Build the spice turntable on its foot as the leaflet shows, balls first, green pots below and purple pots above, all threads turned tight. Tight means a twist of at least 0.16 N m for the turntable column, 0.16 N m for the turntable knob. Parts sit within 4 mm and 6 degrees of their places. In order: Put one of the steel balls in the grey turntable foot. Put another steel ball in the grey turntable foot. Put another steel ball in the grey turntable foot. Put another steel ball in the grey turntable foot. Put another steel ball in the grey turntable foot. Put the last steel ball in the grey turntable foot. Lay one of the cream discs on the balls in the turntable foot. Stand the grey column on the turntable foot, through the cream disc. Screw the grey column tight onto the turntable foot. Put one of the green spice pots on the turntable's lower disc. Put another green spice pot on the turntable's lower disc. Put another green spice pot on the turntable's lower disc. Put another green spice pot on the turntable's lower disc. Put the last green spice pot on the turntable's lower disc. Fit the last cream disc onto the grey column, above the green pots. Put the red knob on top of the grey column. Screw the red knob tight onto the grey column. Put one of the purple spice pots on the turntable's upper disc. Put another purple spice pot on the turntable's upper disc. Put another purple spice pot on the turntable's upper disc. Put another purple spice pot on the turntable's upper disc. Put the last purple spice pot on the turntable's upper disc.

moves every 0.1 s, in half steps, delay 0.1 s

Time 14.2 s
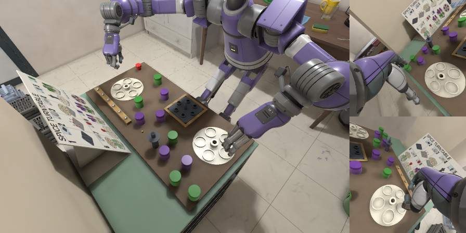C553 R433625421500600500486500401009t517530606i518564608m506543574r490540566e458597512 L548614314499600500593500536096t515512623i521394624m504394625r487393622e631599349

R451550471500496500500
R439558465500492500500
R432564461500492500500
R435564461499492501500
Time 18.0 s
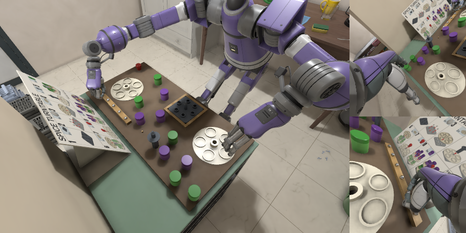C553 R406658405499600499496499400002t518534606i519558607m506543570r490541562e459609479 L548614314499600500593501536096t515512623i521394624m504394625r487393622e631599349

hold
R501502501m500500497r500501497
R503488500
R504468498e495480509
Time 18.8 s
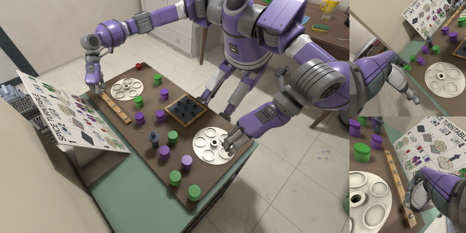C553 R409648404499600500496500400002t518534606i518558608m507544565r490542557e457605483 L548614314499600500593501536096t515512623i521394624m504394625r487393622e631599350

R571470479501500499500
R578484477
R583494476
R580498476e501502514
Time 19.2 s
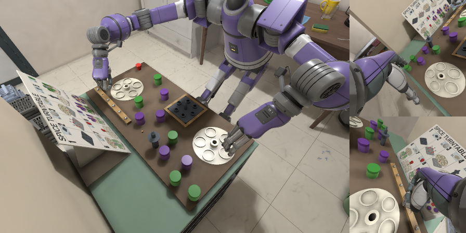C553 R423640400499600500496500400002t518534606i518558608m507544565r490542557e457604488 L548614314499600500593500536096t515512623i521394624m504394625r487393622e631599350

R580500476e500500508
R581500477e500502503
R583500476
R583500476
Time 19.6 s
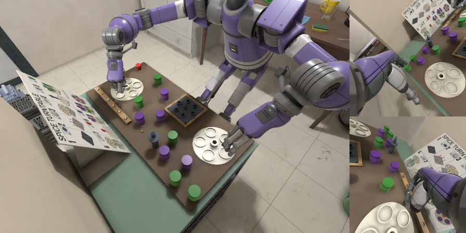C553 R441640395499600500495500400002t518534606i518558608m507544565r490542557e457604490 L548614314500600500593500536096t515512623i521394624m504394625r487393622e631599349

R583500476
R583500476
R583500476
R583500476i501495497
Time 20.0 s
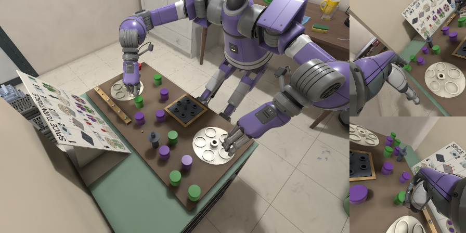C553 R458640390499600500495500400002t518534606i518558608m507544565r490542557e457606487 L548614314500600500593500536096t515512623i521394624m504394625r487393622e631599349

R581500474
R583500476501500499500e504500463
R583502476
R580500476
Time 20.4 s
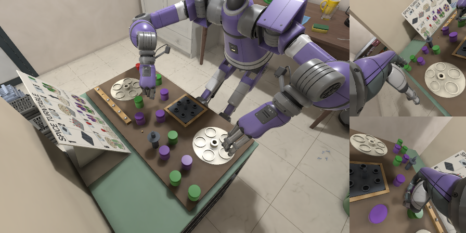C553 R476640385500600501496501400002t518534606i518558608m507544565r490542557e458607480 L548614314500600500593500536096t515512623i521394624m504394625r487393622e631599349

R583500476
R583498476
R581500477
R583504476
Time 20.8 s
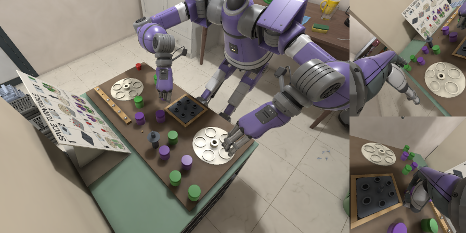C553 R492640380500600501495501400002t518534606i518558608m507544565r490542557e461608470 L548614314500600500593500536096t515512623i521394624m504394625r487393622e631599349

R578514477e523506445
R576524477
R562540481
R545552487
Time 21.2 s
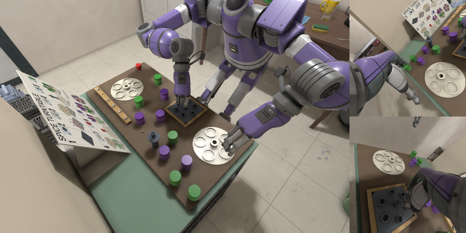C553 R509643375500600501495501400002t518534606i518558608m507544565r490542557e466610458 L548614314500600500593500536096t515512623i521394624m504394625r487393622e631599349

R525550493
R510540498
R503524500
R500510500
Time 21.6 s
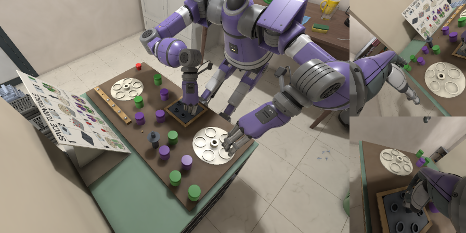C553 R516653373500600501496501400002t518534606i518558608m507544565r490542557e469617455 L548614314500600500593500536096t515512623i521394624m504394625r487393622e631599349

R500502500
hold
hold
R500504500
R499510499497500500500
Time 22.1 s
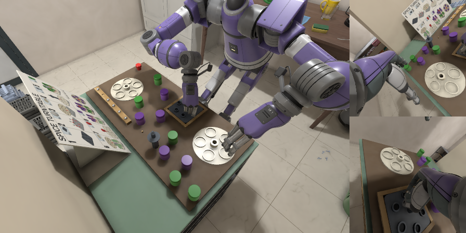C553 R516654373500600501496501400002t518534606i518558608m507544565r490542557e470617456 L548614314499600500593500536096t515512623i521394624m504394625r487393622e631599349

R497514500
R499514501
R500510500
R500506500t501502500i501496498
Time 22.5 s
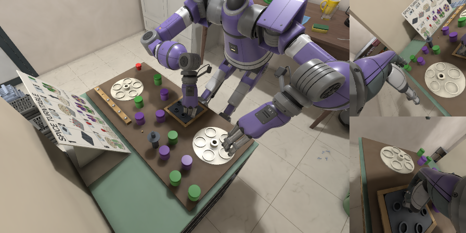C553 R516656373500600500496500400002t518534606i518558608m507544565r490542557e470619457 L548614314499600500593500536096t515512623i521394624m504394625r487393622e631599349

Rt500501500i500499499
Rt500499500i500501500
Ri500502500
Rt500498500i500502500
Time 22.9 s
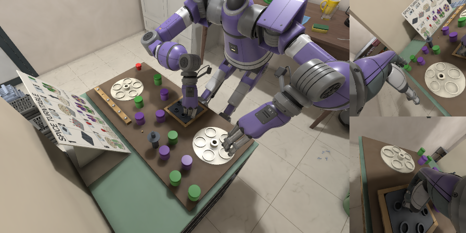C553 R516657373500600500496500400003t518533607i518558608m507544565r490542557e470619457 L548614314499600500593500536096t515512623i521394624m504394625r487393622e631599349

Rt500497500i499505500m500499504r500499503
Rm500500506r500499505
Rm500500506r500499505
R500488500m500500505r500499505
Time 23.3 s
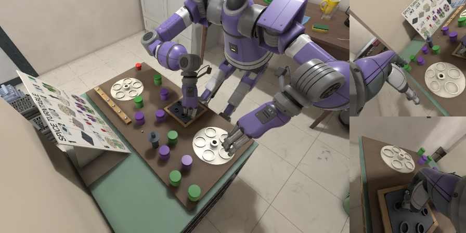C553 R516657373500600500496500400007t518530606i518562608m507543568r490541560e470619457 L548614314499600500593500536096t515512623i521394624m504394625r487393622e631599349

R499466499m500500504r500499504
R486444501e487462493
R463430501
R436438504501498501500i500501500r500500501
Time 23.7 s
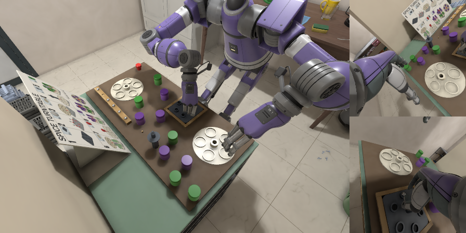C553 R514650373500600499496499400008t518530606i518564608m507544573r490540565e468615456 L548614314499600500593500536096t515512623i521394624m504394625r487393622e631599349

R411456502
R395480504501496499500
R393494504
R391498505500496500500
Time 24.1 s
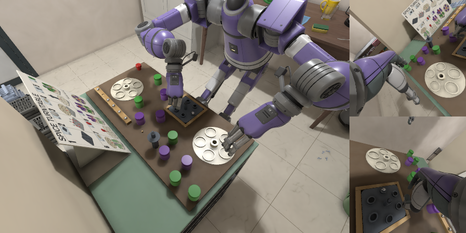C553 R497641374500600500497500400009t518530606i518564608m507544574r490540566e463609463 L548614314499600500593501536096t515512623i521394624m504394625r487393622e631599349

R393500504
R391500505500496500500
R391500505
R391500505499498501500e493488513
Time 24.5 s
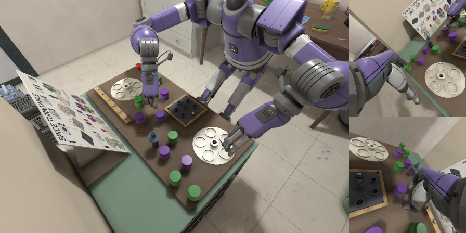C553 R474641375500600500500500400009t518530606i518565608m507544574r490540566e460607471 L548614314499600500593501536096t515512623i521394624m504394625r487393622e631599349

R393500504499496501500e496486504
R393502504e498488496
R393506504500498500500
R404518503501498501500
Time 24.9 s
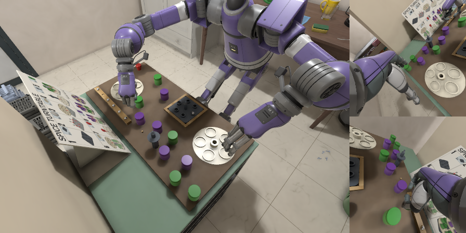C553 R451641376500600500502500400009t518530606i518565608m507544574r490540566e459605472 L548614314499600500593501536096t515512623i521394624m504394625r487393622e631599349

R421530503500498503500
R443540502500498503500
R469544501
R486534501
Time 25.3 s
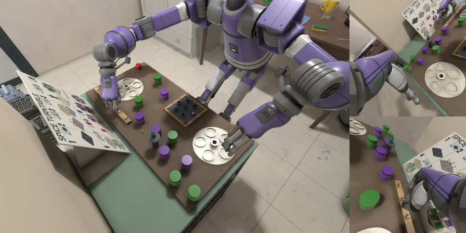C553 R434647377500600501504501400009t518530606i518565608m507544574r490540566e461605467 L548614314500600500593500536096t515512623i521394624m504394625r487393622e631599349

R497516500
hold
hold
hold
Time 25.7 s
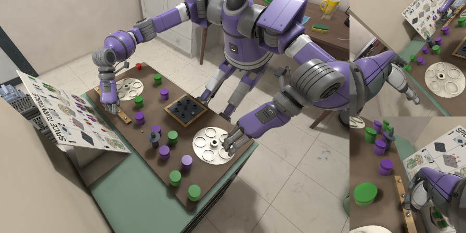C553 R433651377500600501504501400009t518530606i518565608m507544574r490540566e461607466 L548614314499600500593501536096t515512623i521394624m504394625r487393622e631599349

R500512500499500499500
R499526501
R499532501
R500528500
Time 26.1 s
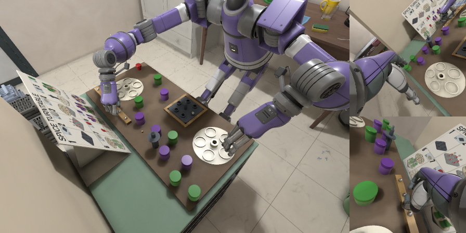C553 R433654377500600500504500400009t518530606i518565608m507544574r490540566e462609466 L548614314499600500593501536096t515512623i521394624m504394625r487393622e631599349

R500520500
R500514500
hold
hold
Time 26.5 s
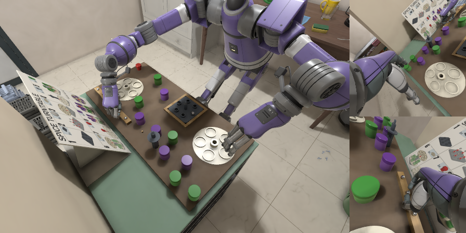C553 R433658377500600500504500400009t518530606i518564607m507544574r490540566e462611466 L548614314499600500593501536096t515512623i521394624m504394625r487393622e631599349

Rt500503500i500498500
Rt499505500i500496501
Rt500505500
Ri501496501
Rt500497500i500495500
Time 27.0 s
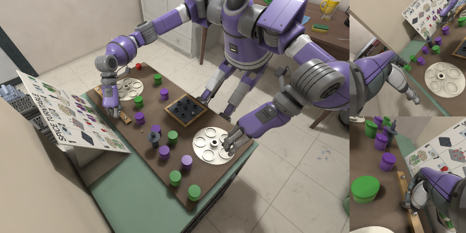C553 R433658377500600500504499400004t517533606i518561607m507544574r490540566e462611466 L548614314499600500593501536096t515512623i521394624m504394625r487393622e631599349

hold
Ri500495500
Rt500502499i500499499
Rt501505499i501498499m500500497r500500497
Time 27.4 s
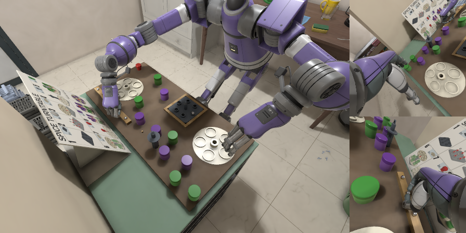C553 R433658376500600499504499400004t517531606i518557607m507544574r490540566e462611466 L548614314499600500593501536096t515512623i521394624m504394625r487393622e631599349

Ri500499499
Ri500497499m500500497r500500497
Rt500503499m500500497r500500497
Rm500500497r500500497
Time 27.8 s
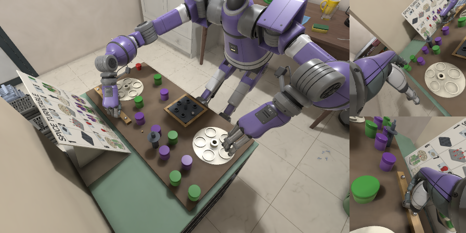C553 R433658377500600500504500400002t518533606i519557607m507544571r490540563e462611466 L548614314499600500593501536096t515512623i521394624m504394625r487393622e631599349

Rm500500497
Rm500500497r500500497
hold
Rm500500497r500501498
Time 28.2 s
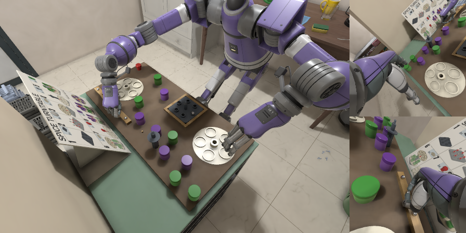C553 R433658377500600500504500400002t518534606i518558607m507544567r490540559e462611466 L548614314499600500593501536096t515512623i521394624m504394625r487393622e631599349

R500502500
R501488501
R506470500500498500500m500501500r500501499
R518448498500494500500i501495498
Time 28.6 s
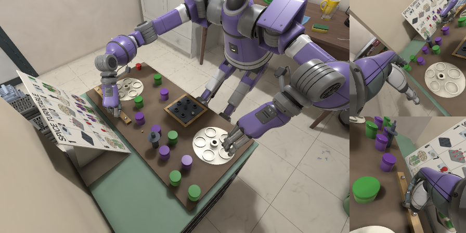C553 R433656377500600500504500400002t518534606i518558607m507544564r490541558e462610466 L548614314500600500593500536096t515512623i521394624m504394625r487393622e631599349

R535440497500488500500e489472509
R556448495500486500500
R571464495500486500500
R579482494500484500500
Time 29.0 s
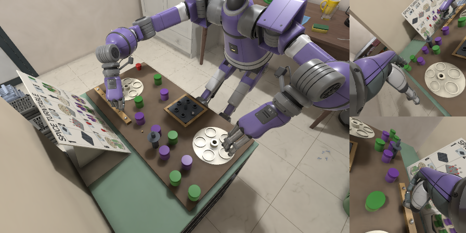C553 R442645376500600500512500401002t518534606i519557608m507545565r490542557e460606468 L548614314499600500593500536096t515512623i521394624m504394625r487393622e631599349

R583492493501482499500
R583498493501484499500
R583500493500482500500
R582502494500482500500
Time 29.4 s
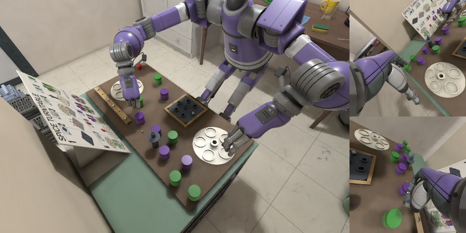C553 R459644375499600500524500403002t518534606i519557608m507545565r490542557e460607470 L548614314499600500593500536096t515512623i521394624m504394625r487393622e631599349

R585500491501482499500
R585500491501482499500e505500486
R583500493500482500500
R582500494499484499500
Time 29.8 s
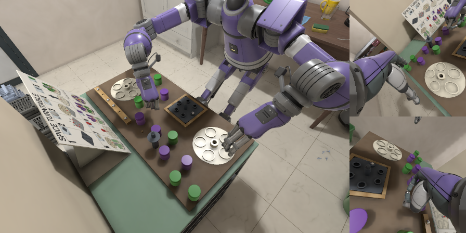C553 R477644373499600500537501407002t518534606i519557608m507545565r490542557e461608467 L548614314499600500593500536096t515512623i521394624m504394625r487393622e631599349

R583502493500484497500
R583506493501484499500
R580512493500484500500
R569524493500486500500
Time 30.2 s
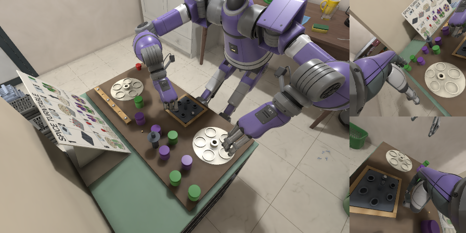C553 R495645372500600500548500412002t518534606i519557608m507545565r490542557e463610463 L548614314500600500593500536096t515512623i521394624m504394625r487393622e631599349

R556534495500490500500
R535540497500494500500
R517536499500496500500
R506522500
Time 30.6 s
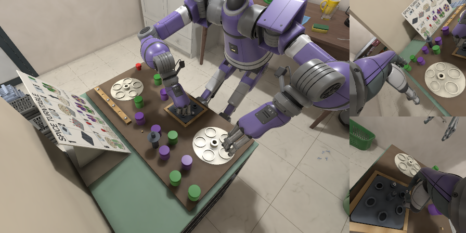C553 R505652371499600500553501415002t518534606i519557608m507545565r490542557e466614459 L548614314500600500593500536096t515512623i521394624m504394625r487393622e631599349

R501508499
hold
hold
R499506501499500499500
R499514501
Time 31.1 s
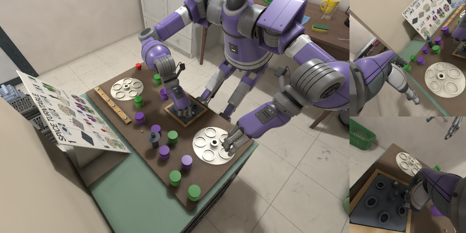C553 R505654370499600500554501416002t518534606i519557608m507545565r490542557e467616459 L548614314499600500593501536096t515512623i521394624m504394625r487393622e631599349

R500516500
R501514499
R501510499
R500506500i501497498
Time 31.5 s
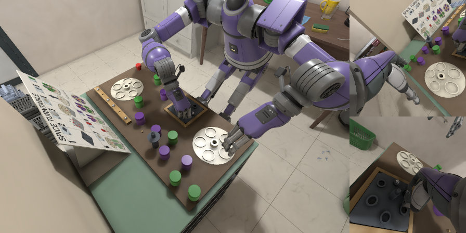C553 R505657370500600500554500416002t518534606i519557608m507545565r490542557e467617459 L548614314499600500593500536096t515512623i521394624m504394625r487393622e631599349

Rt500501500i500499500
Rt500499500i500501500
Rt500498500
Rt500498500i500502500
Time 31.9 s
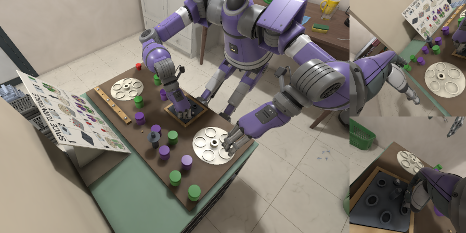C553 R505657370500600500554500416003t518533607i519558608m507545565r490542557e468618459 L548614314499600500593500536096t515512623i521394624m504394625r487393622e631599349

Rt500497500i499503500
Ri499504500
Rt500499500i499504500
Ri500503500
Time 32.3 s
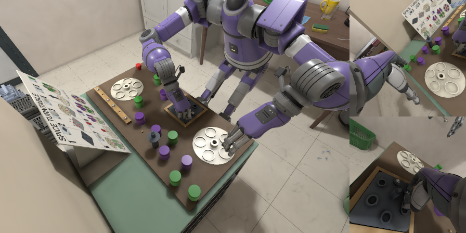C553 R505657370500600500554500416007t518530606i518560607m507545565r490542557e468618459 L548614314499600500593500536096t515512623i521394624m504394625r487393622e631599349

Ri500502500m500499502r500499502
R497488500500502500500m500499505r500499505
R493468499500504500500m500499505r500499505e492478500
R476450499500508500500m500500505r500499505
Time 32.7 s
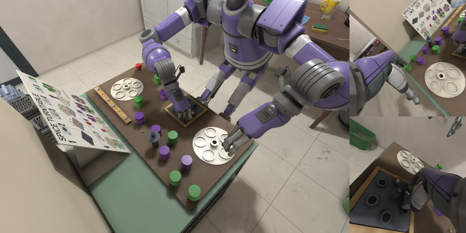C553 R505657371500600500554500416008t518530606i518564608m507544567r490541559e467617460 L548614314499600500593500536096t515512623i521394624m504394625r487393622e631599349

R450444498500512500500m500500504r500499504
R422454496500516500500m500500504
R406474495501518499500r500500502
R398490495501520499500
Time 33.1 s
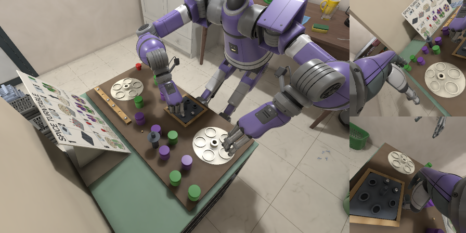C553 R495646370500600499546500411008t518530606i518564608m507544573r490540565e464611461 L548614314499600500593501536096t515512623i521394624m504394625r487393622e631599349

R392496495500522500500
R391500494500522503500
R394500494500522503500e494484503
R394502494500520500500e497482497
